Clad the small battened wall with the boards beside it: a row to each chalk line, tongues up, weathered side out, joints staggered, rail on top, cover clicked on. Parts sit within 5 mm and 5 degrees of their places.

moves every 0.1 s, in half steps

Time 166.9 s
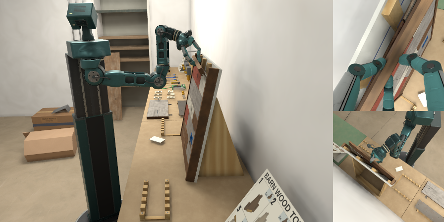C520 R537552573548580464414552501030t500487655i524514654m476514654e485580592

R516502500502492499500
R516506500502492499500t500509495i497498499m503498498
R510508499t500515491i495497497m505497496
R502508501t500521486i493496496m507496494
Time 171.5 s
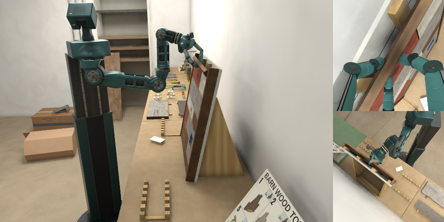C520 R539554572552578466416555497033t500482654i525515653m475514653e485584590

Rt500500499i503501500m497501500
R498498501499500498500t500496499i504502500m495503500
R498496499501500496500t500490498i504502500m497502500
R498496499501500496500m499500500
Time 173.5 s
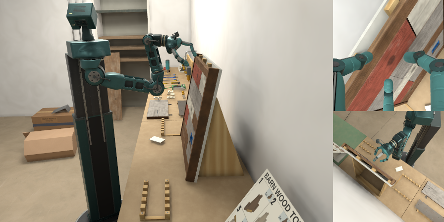C520 R526552579568565466428568488067t500458653i536521652m464521653e481591597

R460566567480478512500t500493500
R467574567478476512500
R468574565478476512500
R465572563481476514500
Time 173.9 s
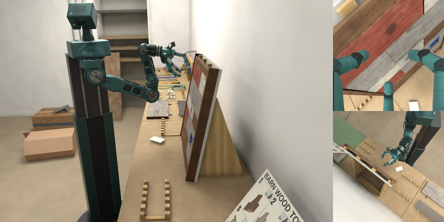C520 R519568594568565467427558464077t500453653i541523652m460523653e473605607

R465572563481476514500
R465574563480476512500
R465574563481476514500
R463574562481476514500
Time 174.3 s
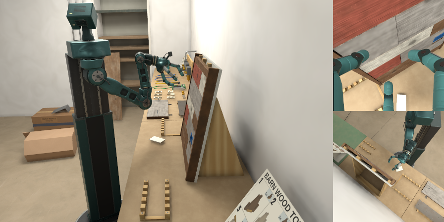C520 R511584608568567470431545443077t500453653i541524652m460523653e460618614

R462574560481474514500
R460574559481474514500
R459572557481474515500
R462564550483476513500
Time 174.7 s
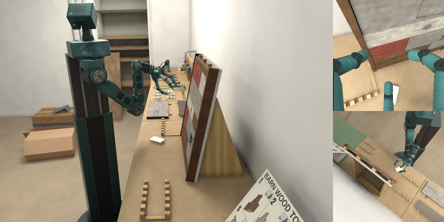C520 R502600620567569473440528425077t500453653i541524652m460523653e447629616

R468552542487480512500
R480530524494488508500
R494510508499496502500
R500502500
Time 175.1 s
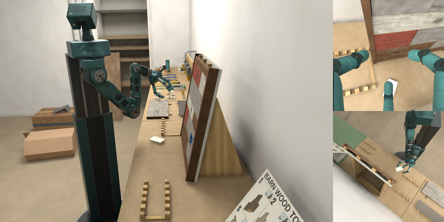C520 R499606625566571474445522420077t500453653i541524652m460523653e441633616

hold
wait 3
R501500502
hold
hold
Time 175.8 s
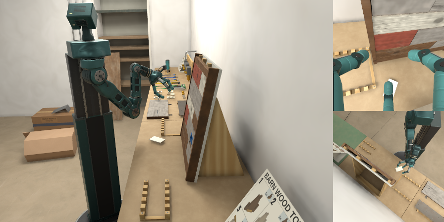C520 R499606625566571474445522420077t500453653i541524652m460523653e441633616

hold
B504500500
B516500500
B531500500
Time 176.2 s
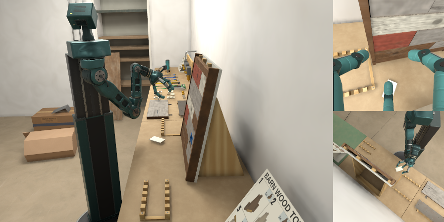C520 R500605623566570474445522420077t500453653i541524652m460523653e442633613

B544500500
B551500499
B550500499
B542500500
